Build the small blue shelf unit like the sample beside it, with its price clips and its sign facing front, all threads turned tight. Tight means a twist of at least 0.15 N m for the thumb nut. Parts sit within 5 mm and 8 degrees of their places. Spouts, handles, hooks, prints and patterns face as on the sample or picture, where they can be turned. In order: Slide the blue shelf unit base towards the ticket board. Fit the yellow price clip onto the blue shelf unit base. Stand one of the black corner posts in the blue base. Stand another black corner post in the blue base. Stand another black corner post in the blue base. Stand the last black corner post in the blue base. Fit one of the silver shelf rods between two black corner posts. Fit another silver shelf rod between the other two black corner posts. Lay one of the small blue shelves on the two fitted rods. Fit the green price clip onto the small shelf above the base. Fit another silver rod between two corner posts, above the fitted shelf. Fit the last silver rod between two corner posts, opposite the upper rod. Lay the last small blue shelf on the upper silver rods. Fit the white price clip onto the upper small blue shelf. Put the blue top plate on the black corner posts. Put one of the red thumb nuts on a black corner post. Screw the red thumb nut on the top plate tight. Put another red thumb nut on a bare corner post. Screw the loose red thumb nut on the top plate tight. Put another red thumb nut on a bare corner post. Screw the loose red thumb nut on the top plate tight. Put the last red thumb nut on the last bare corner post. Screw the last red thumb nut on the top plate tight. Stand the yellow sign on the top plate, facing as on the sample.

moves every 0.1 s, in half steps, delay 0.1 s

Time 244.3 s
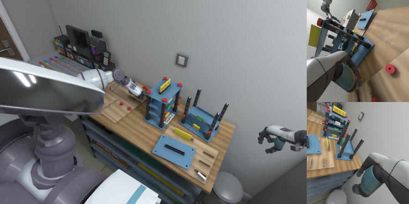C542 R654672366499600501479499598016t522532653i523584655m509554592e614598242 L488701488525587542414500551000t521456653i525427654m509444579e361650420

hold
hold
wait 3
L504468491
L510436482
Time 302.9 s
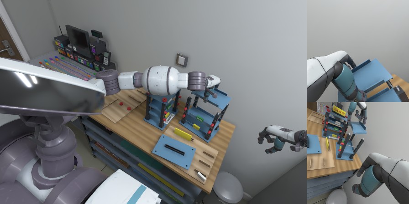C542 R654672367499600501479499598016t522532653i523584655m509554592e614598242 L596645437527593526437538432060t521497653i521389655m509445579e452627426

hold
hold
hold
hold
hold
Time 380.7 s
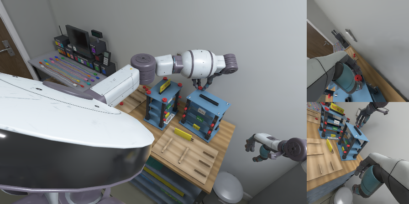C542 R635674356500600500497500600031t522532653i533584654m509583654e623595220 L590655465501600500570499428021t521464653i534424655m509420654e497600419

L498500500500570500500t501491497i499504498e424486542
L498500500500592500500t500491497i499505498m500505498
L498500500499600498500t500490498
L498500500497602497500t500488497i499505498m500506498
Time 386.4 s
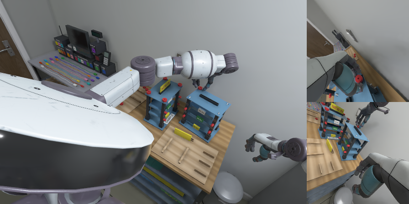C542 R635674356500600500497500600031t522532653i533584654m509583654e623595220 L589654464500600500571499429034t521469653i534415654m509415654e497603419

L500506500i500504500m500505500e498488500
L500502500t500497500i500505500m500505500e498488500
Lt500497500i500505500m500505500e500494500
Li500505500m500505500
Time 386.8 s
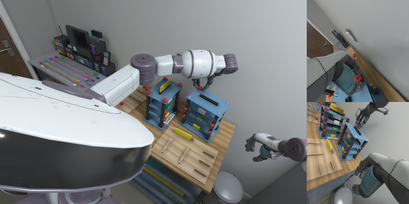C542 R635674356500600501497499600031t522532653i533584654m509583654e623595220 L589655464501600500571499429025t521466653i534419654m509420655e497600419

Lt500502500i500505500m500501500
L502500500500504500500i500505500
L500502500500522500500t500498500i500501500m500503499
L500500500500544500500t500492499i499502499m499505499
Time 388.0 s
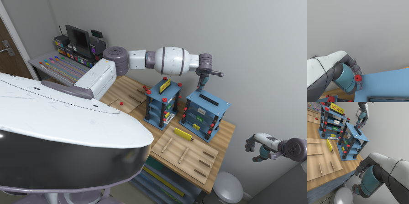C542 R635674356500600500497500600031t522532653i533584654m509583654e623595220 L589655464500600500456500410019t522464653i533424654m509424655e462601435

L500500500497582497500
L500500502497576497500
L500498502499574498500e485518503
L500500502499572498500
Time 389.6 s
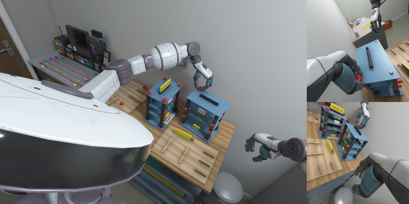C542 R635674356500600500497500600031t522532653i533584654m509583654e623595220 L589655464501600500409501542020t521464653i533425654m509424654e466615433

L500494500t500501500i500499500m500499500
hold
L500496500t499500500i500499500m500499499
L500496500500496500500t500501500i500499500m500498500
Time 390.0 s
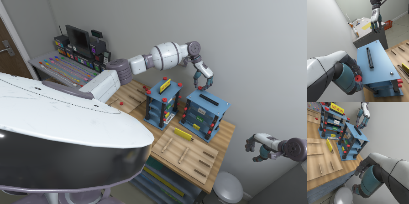C542 R635674356500600500497500600031t522532653i533584654m509583654e623595220 L589654464501600499409501542023t522466654i534423655m509422655e466615433

L500498500500478500500t500505500i500494500m500494500
L500500500500458500500t500506499i500492500m500493500
L498502500500442500500t500504500
L498498500500432500500t500500499
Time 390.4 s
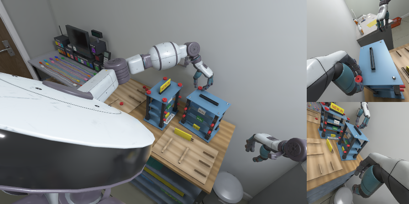C542 R635674356500600500497500600031t522532653i533584654m509583654e623595220 L589654465500600499404501527032t522470653i534419655m509417655e462614434

L499498498500428500500t500498500
L500500498500428498500
L502500499502426499500
L502500499502424500500
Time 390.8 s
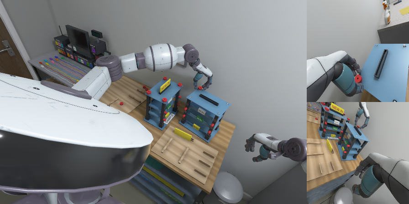C542 R635674356500600500497500600031t522532653i533584654m509583654e623595220 L589654464500600499403500476035t522470653i534415654m509415655e453612436

L502500500502422500500
L502500500502418500500
L502500499502408500500
L502500499501402502500
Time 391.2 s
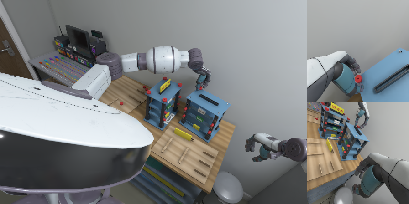C542 R635674356500600500497500600031t522532653i533584654m509583654e623595220 L589654464501600499432500427035t522470653i534415654m509415655e455609436

L502500500501398502500e588488476
L502500500501398502500
L502498500503398505500
L502498499501398504500e619496450
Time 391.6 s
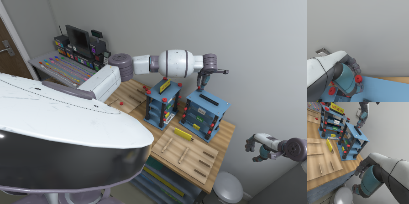C542 R635674356500600500497500600031t522532653i533584654m509583654e623595220 L589654464503600499499499400035t522470653i534415654m509415655e472608432

L502502499501398504500e619476442
L500500498501410504500e604458443
L500496498501446504500
hold
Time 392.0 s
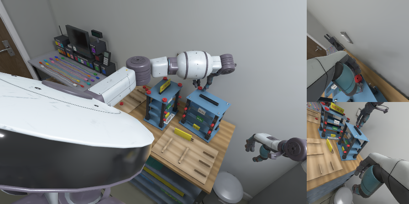C542 R635674356500600500497500600031t522532653i533584654m509583654e623594220 L590655465502600499565498424035t522470653i534415654m509415655e494604421

hold
hold
hold
hold
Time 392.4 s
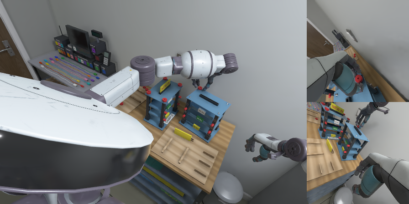C542 R635674356500600500497500600031t522532653i533584654m509583654e623595220 L589654465501600500571499429035t522470653i534415654m509415655e497603419

hold
hold
hold
L498502501m500501500e500490502
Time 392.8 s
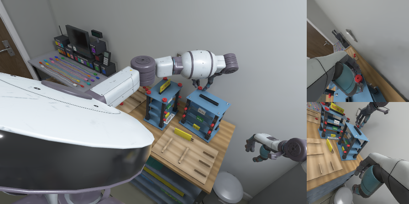C542 R635674356500600500497500600031t522532653i533584654m509583654e623595220 L590654464501600500571499429035t522470653i534415654m509415655e497603419

L500506502t500496500i500504500m500504500e500486502
L500504500t500495500m500505500e500486500
L500502500i500504500m500505500e500488500
L500500500t500496500i500505500m500505500
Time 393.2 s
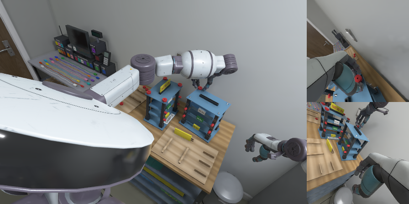C542 R635674356500600500497500600031t522532653i533584654m509583654e623595220 L589656465501600500571499429029t522467653i534418654m509418655e497601419

Lt500497500m500505500
Lt500497500i500505500m500505500
L500498500500504500500t499501500i500505500m500500499
L500500500500520500500i500505500m500499499
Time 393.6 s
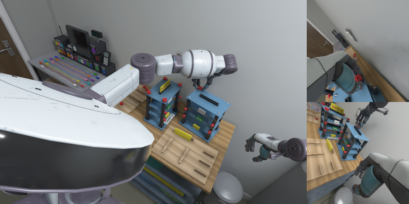C542 R635674356500600500497500600031t522532653i533584654m509583654e623595220 L589656465501600500571499429022t522464653i534422655m509422655e497600419

L500500500500544500500t500496499i500501500m500503499
L498500500500570500500t501490498i499501499m500507499e424486542
L498500500498590500500t501487497i499502498m500508498
L499500498499600498500t500487497i499504498m500508497
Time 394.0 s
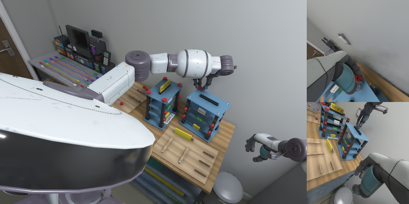C542 R635674356500600500497500600031t522532653i533584654m509583654e623595220 L589656465500600500546500411020t522464653i534425655m509423655e488598424

L497502497499604498500t499486497i499505499
L499500498499604498500i499505499m499508497
L498500500499602498500t499486496
L498500500497596497500e419514522
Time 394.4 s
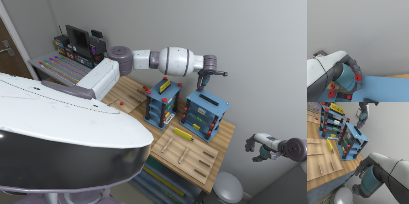C542 R635674356500600500497500600031t522532653i533584654m509583654e623595220 L589655464500600500473500404019t523463653i533425654m509423655e466599433

L498500500497590497500
L498500501497582497500
L500500502499576498500e472520506
L500500500499574498500
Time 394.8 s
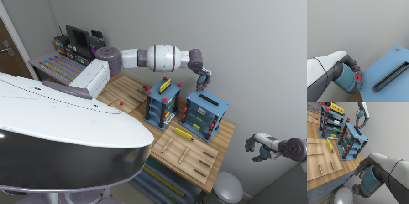C542 R635674356500600500497500600031t522532653i533584654m509583654e623595220 L589655464500600500419500441018t523462653i533425654m509423655e453602437

L500500502497572497500
L500500502496570499500
L500500502498572500500e534524494
L502500500498574500500t498487496e552530488
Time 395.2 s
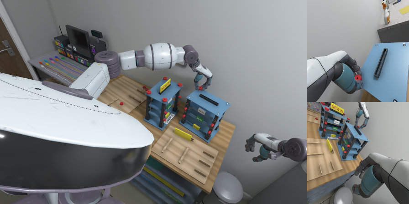C542 R635674356500600500497500600031t522532653i533584654m509583654e623595220 L589655464501600500401501490018t523462653i533425654m509423655e453608437

L502498499498576500500e575550479
L502500499498558500500e569546479
L502500499498528501500
hold
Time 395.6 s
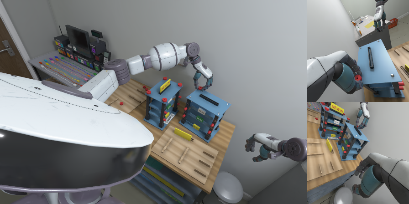C542 R635674356500600500497500600031t522532653i533584654m509583654e623595220 L589655464502600500408502540018t522463653i533425654m509423655e465616433

hold
Lt497491498i500503499m500507498
hold
hold
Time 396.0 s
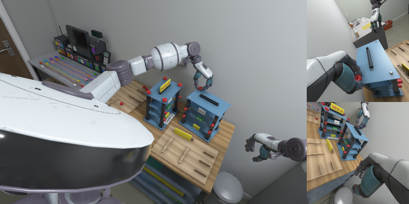C542 R635674356500600500497500600031t522532653i533584654m509583654e623595220 L589655464501600499409501542019t522463653i533425654m509423655e467616433

Li500502499
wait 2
L500498500t499493498i500501500m500505498
Lt500498499m500501499
L500496500t500501500i500499500m500499500
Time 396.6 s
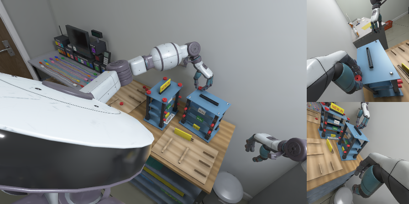C542 R635674356500600500497500600031t522532653i533584654m509583654e623595220 L589655464501600499409501542019t521464653i534425654m509423655e467616433

L500494500
L500492500t500501500i500499500m500499500
L500494500500496500500i500498500m500499500
L500498498500480500500t500503500i500496500m500497500
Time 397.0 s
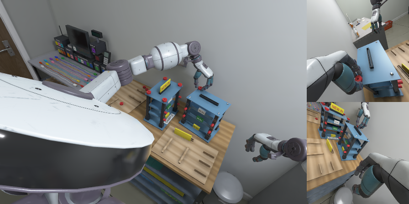C542 R635674356500600500497500600031t522532653i533584654m509583654e623595220 L589654464501600499409501542023t521466654i534424654m509421656e467616433

L500502500500458500500t500506499i500492500m500492499
L498502501500440500500m500494499
L498500500500430500500t500502500i500495500
L500498498502426500500
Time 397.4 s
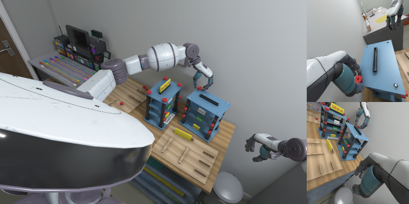C542 R635674356500600500497500600031t522532653i533584654m509583654e623595220 L589654464500600499400500509035t521471653i534417654m509415655e460616435

L500498498502424499500t500498501
L502500499500426498500i500499501
L502502499500424498500t500499500
L502500500502420500500
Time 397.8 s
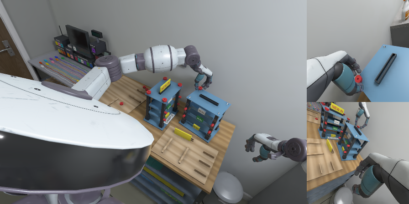C542 R635674356500600500497500600031t522532653i533584654m509583654e623595220 L589654464501600499410500456035t521470654i534415655m509414655e453613436

L500500500502416500500
L502500499501408502500
L502500499501400502500e576488481
L504498499503398503500
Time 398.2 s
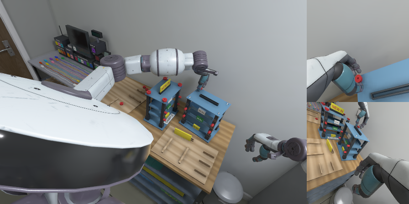C542 R635674356500600500497500600031t522532653i533584654m509583654e623595220 L589654464502600498455499411034t521469653i534415655m509414655e459611435

L502500500503398503500e603490467
L502502500501398504500
L502500500501398504500
L500502498501398504500e615476441
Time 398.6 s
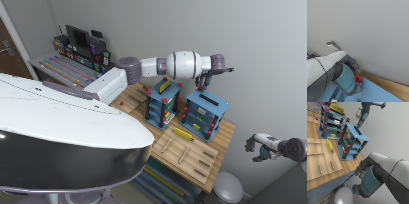C542 R635674356500600500497500600031t522532653i533584654m509583654e623595220 L589654464502600499529498404034t521469653i534415655m509414655e479610429

L500502498501414504500e597454447
L500494500501452504500
L497500497501484504500
hold
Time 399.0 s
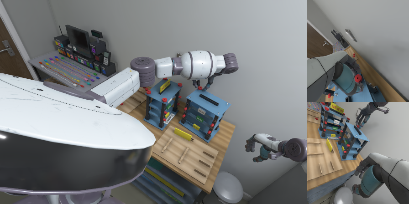C542 R635675356500600500497500600031t522532653i533584654m509583654e623595220 L590655464501600499571499429034t521469653i534415655m509414655e497604420

hold
L500502502
hold
hold
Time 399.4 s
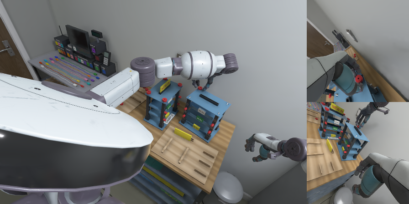C542 R635674356500600500497500600031t522532653i533584654m509583654e623595220 L589654464500600500571500429034t521469653i534415655m509414655e498604419

hold
hold
hold
hold
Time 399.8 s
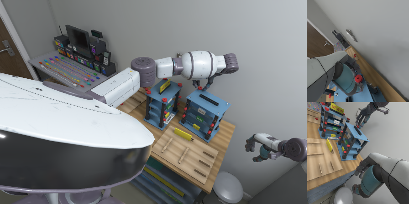C542 R635674356500600500497500600031t522532653i533584654m509583654e623595220 L589654464500600500571500429034t521469653i534415655m509414655e498604419

L500504500t500497500i500504500m500503500e498490500
L500506502t500494500i500507500m500505500e496486501
L498504501m500505500e498488501
L498506501t500495500i500507500m500505500e496492501
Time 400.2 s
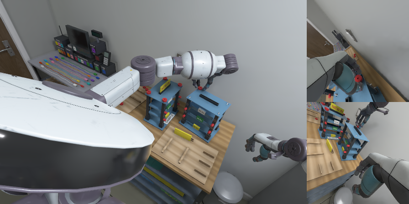C542 R635674356500600500497500600031t522532653i533584654m509583654e623595220 L589655464500600500571500429027t521466653i534419655m509418655e498603419

Lt500495500i500507500m500505500
Lt500501500i500502500m500505500
Li499500499m500505500
L500500500500504500500t501493498i499505498m500502499
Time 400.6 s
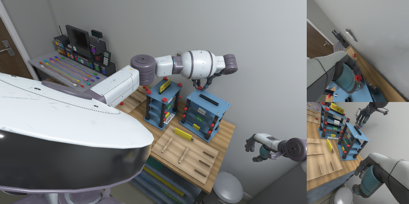C542 R635674356500600500497500600031t522532653i533584654m509583654e623595220 L589656465500600500571500429022t521465654i534424656m509423655e497601419

L500500500500520500500t501486497i499508498m500503498e476478513
L500500500500542500500e453468526
L498500500498570500500
L496500499499592498500t501488497i498507498m500505498e399484552
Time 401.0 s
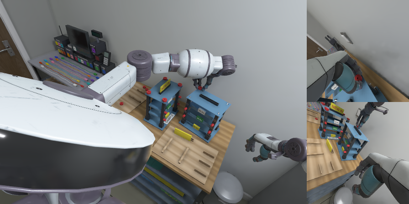C542 R635674356500600500497500600031t522532653i533584654m509583654e623595220 L590656464500600500553500415018t522463653i534425655m509423655e493598422

L496502499499600498500t501487497i498508498
L498500500499602498500t501485496m500506498
L500500500498604500500
L498502500498602500500i498509497
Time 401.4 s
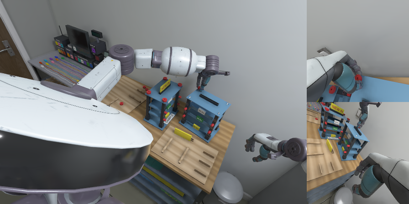C542 R635674356500600500497500600031t522532653i533584654m509583654e623595220 L589655464500600500483500401018t522462653i534425655m509423654e472596431

L498502500497596497500
L498502500497590497500e435518515
L500500502497582497500
L500500502497576497500
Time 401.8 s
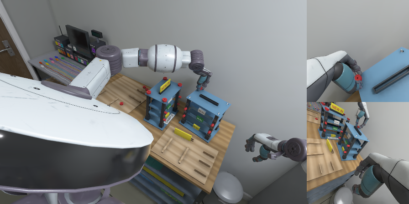C542 R635674356500600500497500600031t522532653i533584654m509583654e623595220 L589655464499600500424500435018t522462653i534425655m509423654e455600436

L502502500499572498500
L500500502499570498500
L500500502498570500500e515526497
L502500500498570500500
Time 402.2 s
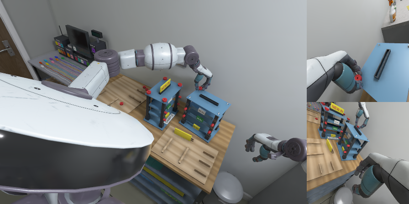C542 R635674356500600500497500600031t522532653i533584654m509583654e623595220 L589655464500600500402500482018t522462653i534425655m509423654e452605437

L502500499498572500500e550542489
L502498499498576500500e571560480
L502500500498562500500t499485495i499508497e572552476
L502500499498532500500
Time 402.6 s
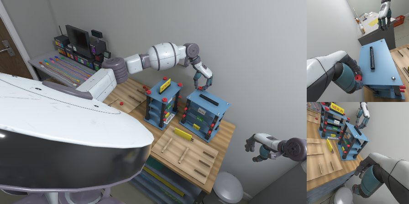C542 R635674356500600500497500600031t522532653i533584654m509583654e623595220 L589655464501600500406501535018t522462653i534425655m509423655e461614435

hold
hold
L498498500500500502500t500490498i498505499m500504498
L500500500t500489498
